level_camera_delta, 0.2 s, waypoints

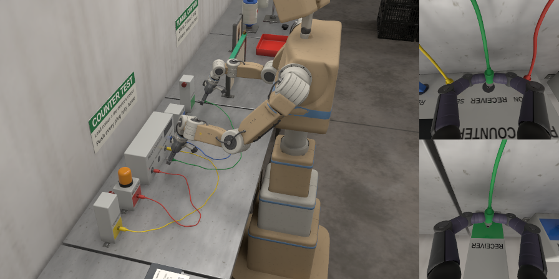R -50 1235 2025, -37 92 10, -27 0 -96, 8, tips 0 -13 129, 0 12 130. L -188 1234 1530, -38 92 11, -28 0 -96, 8, tips 0 13 129, 0 -12 130. Base. Camera 1289, -1 59 81, 100 1 0

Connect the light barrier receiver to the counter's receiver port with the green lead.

R496514503501500500492t500518487i500472478 L497513507501499500492t500482488i500528477 B500500500
